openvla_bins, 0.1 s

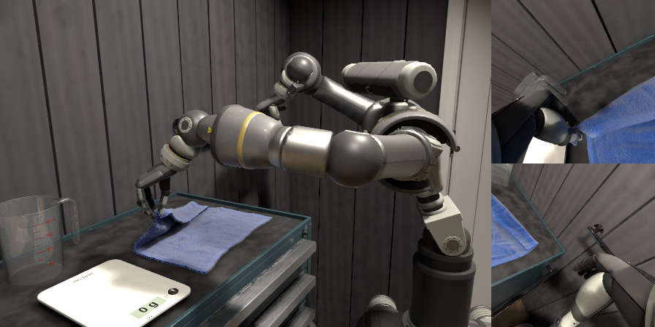R 58 -91 1195, 2 97 23, -97 -3 24, 81, tips 13 -10 103, 18 89 104, 3 90 105, -11 90 102, -24 88 86. L -189 100 864, 2 97 23, 100 -1 -7, 0, tips 11 -30 106, 15 -44 106, 2 -43 106, -10 -39 102, -23 -40 92. Camera 1353, -2 -97 -23

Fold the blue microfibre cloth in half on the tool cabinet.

128 128 128 128 128 128 255 128 128 128 128 128 128 128 128 128 128 128 128 128 128 128 134 130 122 128 140 131 0 128 128 128 128 128 128 128 128 128 128 128 128 128 128 128
